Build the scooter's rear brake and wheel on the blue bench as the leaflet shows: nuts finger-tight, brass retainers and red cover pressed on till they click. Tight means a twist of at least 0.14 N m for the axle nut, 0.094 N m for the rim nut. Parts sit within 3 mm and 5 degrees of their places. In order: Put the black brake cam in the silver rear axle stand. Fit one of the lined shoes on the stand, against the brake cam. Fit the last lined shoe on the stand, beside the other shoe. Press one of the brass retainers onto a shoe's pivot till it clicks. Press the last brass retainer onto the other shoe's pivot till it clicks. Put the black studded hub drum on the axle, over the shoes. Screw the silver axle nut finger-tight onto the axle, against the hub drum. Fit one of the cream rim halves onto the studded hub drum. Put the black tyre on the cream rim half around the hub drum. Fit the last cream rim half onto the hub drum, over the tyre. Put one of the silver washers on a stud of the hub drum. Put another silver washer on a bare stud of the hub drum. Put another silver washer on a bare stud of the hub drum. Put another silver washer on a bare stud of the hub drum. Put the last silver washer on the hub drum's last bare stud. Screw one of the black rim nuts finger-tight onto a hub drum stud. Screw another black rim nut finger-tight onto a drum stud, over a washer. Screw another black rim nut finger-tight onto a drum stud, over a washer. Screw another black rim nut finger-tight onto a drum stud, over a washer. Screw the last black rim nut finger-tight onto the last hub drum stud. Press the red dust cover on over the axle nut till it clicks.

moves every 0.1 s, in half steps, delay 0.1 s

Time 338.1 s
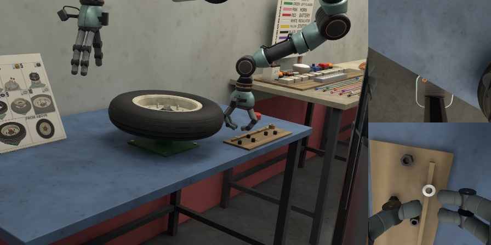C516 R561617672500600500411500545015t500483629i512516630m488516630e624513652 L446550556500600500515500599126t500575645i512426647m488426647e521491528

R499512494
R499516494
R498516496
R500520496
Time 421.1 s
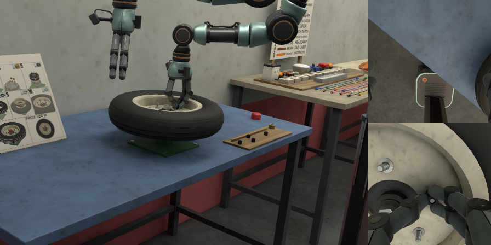C516 R504594655500600500592500539000t500490646i512507647m488508646e583522650 L466550553500600500500500600126t500575645i512426647m488426647e544491537

R502500500500536500500t500499500i500501500m500501500
R504500500500510500500t500498500i500502500m500502500
Rt500497500i500503500m500503500
Rt500496500i500504500m500504500
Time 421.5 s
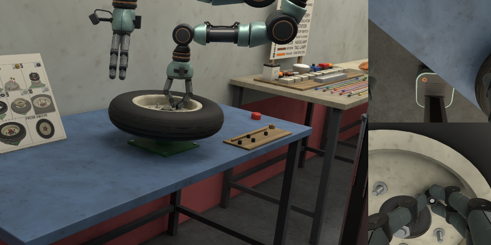C516 R504594655500600500599500514004t500488646i512508647m488509647e583522650 L466550553500600500500500600126t500575645i512426647m488426647e544491537

hold
R502498498500496500500i500503500
R502492498500462500500t500500499
R500486496500418500500t500501500
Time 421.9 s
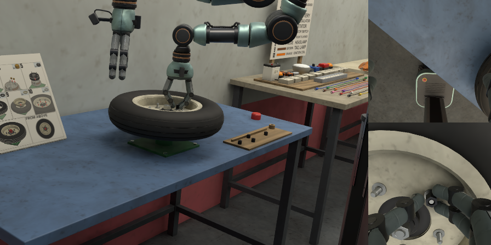C516 R504594655500600500599500517011t500485646i512512647m488513647e583522650 L466550553500600500500500600126t500575645i512426647m488426647e544491537

R500484496500390500500t500501500i500501500
R502486496500382500500
R504490496500384500500
R506494497500382500500
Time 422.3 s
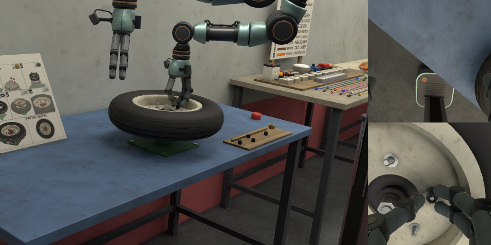C516 R504592655501600500560500580010t500486646i512513647m488513647e583522650 L466550553500600500500500600126t500575645i512426647m488426647e544491537

R506496499500382500500
R506498499500384500500
R504498500500382500500
R504498500498382500500
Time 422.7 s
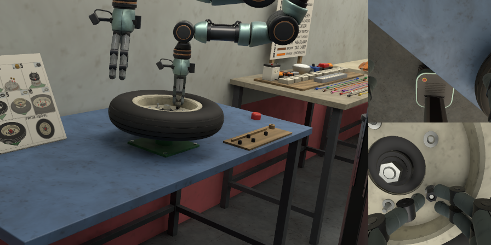C516 R505591655501600500480500598010t500486646i512513647m488513647e584522650 L466550553500600500500500600126t500575645i512426647m488426647e544491537

R504498500498382500500
R504498500500384500500
R504498500500382502500
R504496502500384500500
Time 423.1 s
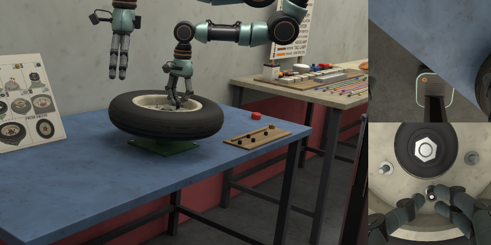C516 R505592655501600500414500551010t500486646i512513647m488513647e584522650 L466550553500600500500500600126t500575645i512426647m488426647e544491537

R504496502500380500500
R502498502500382500500
R500498502498382500500
R500498502500382500500
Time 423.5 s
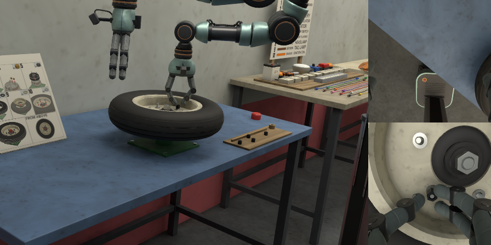C516 R505592656500600500405500470010t500486646i512513647m488513647e584522651 L466550553500600500500500600126t500575645i512426647m488426647e544491537

R500498500500382500500
R500498500500384500500
R500496500500384500500
R500498500500382500500
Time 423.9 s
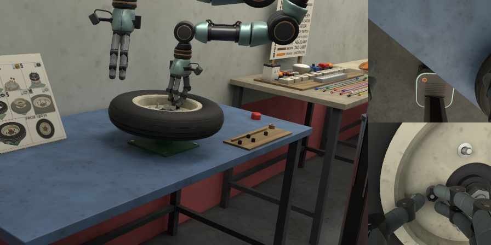C516 R505591656500600500459500409010t500486646i512513647m488513647e584522651 L466550553500600500500500600126t500575645i512426647m488426647e544491537

R500498498500382500500
R498498498500382500500
R498498498500384500500
R498498496500384500500
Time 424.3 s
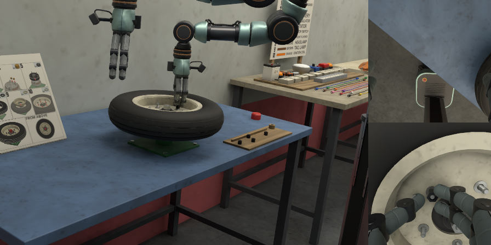C516 R504592656500600500540500408010t500486646i512513647m488513647e583522651 L466550553500600500500500600126t500575645i512426647m488426647e544491537

R500500496500382500500
R502504496500384500500
R502510498500420500500
R502512498500466500500t500503500i500497500m500497500
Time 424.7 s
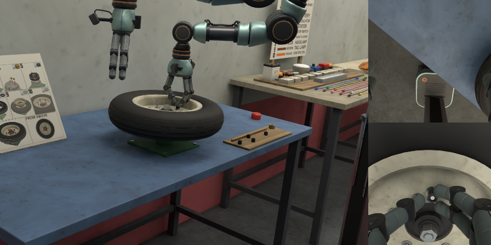C516 R504592656500600500594500467010t500486646i512513647m488513647e583522650 L466550553500600500500500600126t500575645i512426647m488426647e544491537

R502508498t500503499i500497499m500497499
Rt500508497i500494498m500494498
Rt500509496i500494497m500493497
hold
Ri500494498m500493497
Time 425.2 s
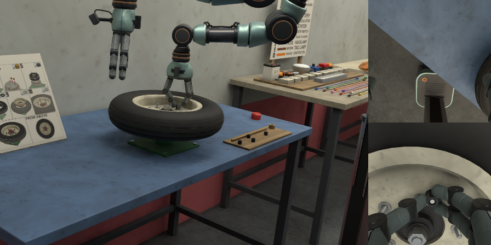C516 R504594656500600500596500473004t500489645i512510645m488511646e582522650 L466550553500600500500500600126t500575645i512426647m488426647e544491537

Rt500508497
Rm500492497
hold
R502498498500502500500t500509496
R502498500500536500500i500497499m500492497
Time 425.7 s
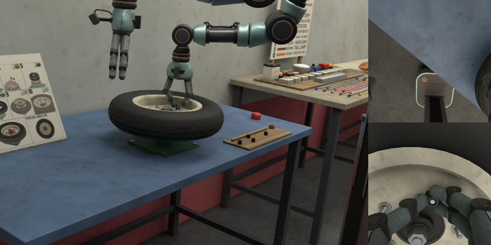C516 R504594656500600500596500473003t500489645i512508645m488511646e582522650 L466550553500600500500500600126t500575645i512426647m488426647e544491537

R504498500500582500500
R504496500500610500500
R504496500500616500500
R504498500502616500500
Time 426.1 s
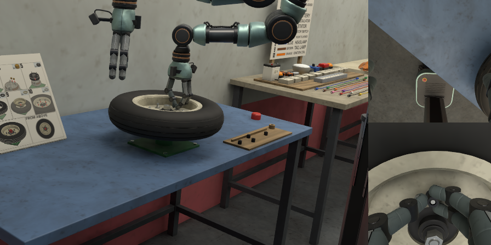C516 R504594656501600500566499425002t500490645i512507645m488511646e582522650 L466550553500600500500500600126t500575645i512426647m488426647e544491537

R504498498502618500500
R504496498502620500500
R504496498500618500500
R504498498500616502500
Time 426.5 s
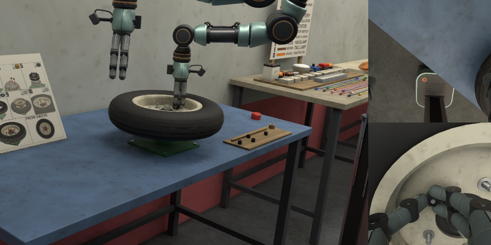C516 R505594656501600500487500401001t500490644i512508645m488510646e583522650 L466550553500600500500500600126t500575645i512426647m488426647e544491537

R504498496500616502500t500506497
R504496496502618500500
R502496496500616500500t500506498
R502498496500616500500i500498499
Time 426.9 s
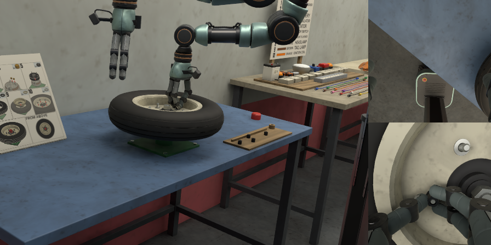C516 R505594656500600500418500443002t500490644i512508645m488510646e584522650 L466550553500600500500500600126t500575645i512426647m488426647e544491537

R502498496500618500500t500507497
R500496496502618500500t500507497m500494498
R500496496502616500500t500506497m500495498
R500498498500618500500t500506498
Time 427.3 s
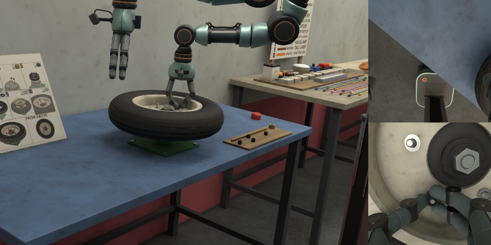C516 R505594655501600500402500522002t500490645i512508645m488510646e584522649 L466550553500600500500500600126t500575645i512426647m488426647e544491537

R500498498500620500500i500499500
R500498498500618500500t500505498
R498498498502618500500
R498498500502616500500t500504498i500499500m500496499
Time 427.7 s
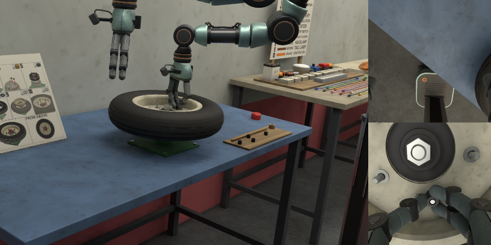C516 R505594655501600500452501588002t500490645i512508646m488510646e583522649 L466550553500600500500500600126t500575645i512426647m488426647e544491537

R500498500502616500500m500497499
R500498500500618500500i500501500
R500498502500618500500t500504499
R500498502500620500500
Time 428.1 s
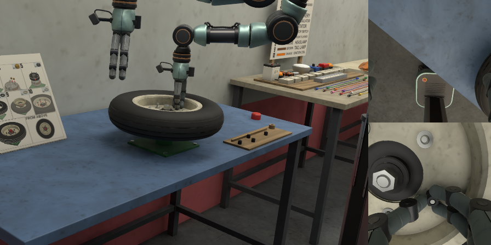C516 R504594655501600500532500595002t500490645i512508646m488510646e582522649 L466550553500600500500500600126t500575645i512426647m488426647e544491537

R500498502502618500500t500504498i500499500m500496498
R502498502502616500500
R502498502502612500500t500503499i500499500m500497499
R502498502500582500500t500501500i500501500m500499500
